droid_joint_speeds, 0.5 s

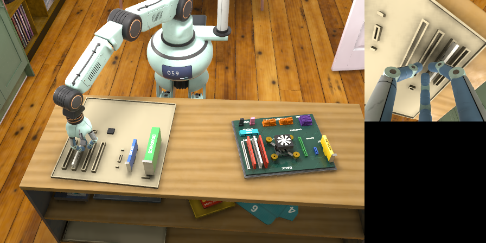R joints 26 63 44 2 68 67, 621 -300 76, 0 -1 -100, -6 -100 1, 13, tips 0 -15 146, 13 8 147, -13 7 146. Torso joints 320. Base. Camera 1472 194 1176, -67 -9 -74, -9 100 -4

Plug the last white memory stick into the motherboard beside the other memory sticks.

[-0.01, -0.03, 0.05, -0.01, -0.02, 0.02, 0.91, 0.000, 0.000, 0.000, 0.000, 0.000, 0.000, 0.000, 0.000, 0.000, 0.000, 0.002, -0.088, 0.010]
